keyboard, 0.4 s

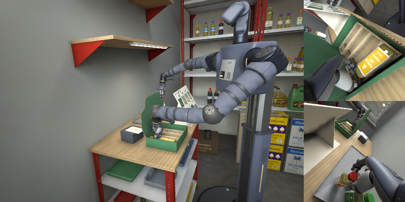R 88 364 1574, 0 100 1, -38 1 -93, 33, tips 15 23 124, 24 71 125, 6 71 125, -10 40 66, -21 40 59. L 2 494 953, -32 95 -7, -41 -20 -89, 22, tips 15 -26 125, 23 -63 125, 7 -64 126, -10 -41 56, -22 -42 51. Base. Camera 536, -1 25 97, 100 5 0

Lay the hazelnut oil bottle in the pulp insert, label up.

R> f1 x13 thumb 0 4 0 index 0 -6 0 middle 0 -6 0 L> z11 thumb 0 3 0 index 1 -7 0 middle 0 -6 -1 ring 0 2 6 little 0 1 4
